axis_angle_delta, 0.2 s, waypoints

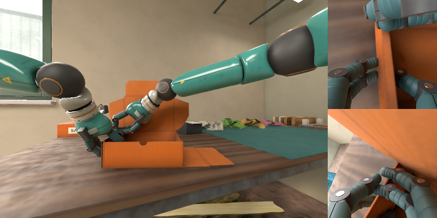R 590 170 85, 24 76 -60, 57 -61 -55, 0, tips 0 -10 145, 12 5 145, -12 -10 135. L 533 168 29, 56 -16 -82, -10 -99 12, 7, tips 0 12 143, 12 -12 146, -12 -12 145. Base. Head 0 0. Camera 181 0 163, 100 0 0, 0 -100 0

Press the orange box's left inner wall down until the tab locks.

right position: -0.5 -0.2 -3.0; rotation: -0.85 0.49 0.20 2.0; thumb: 0.0 0.3 -0.1; index: 0.0 0.2 0.1; middle: 0.0 2.3 1.1
left position: 0.0 -0.1 -0.3; rotation: -0.54 0.81 -0.24 0.6; gripper: 0.0; thumb: 0.0 -1.3 -0.7; index: 0.0 0.9 -0.3; middle: 0.0 1.0 -0.4
base: 0.0 0.0 0.0
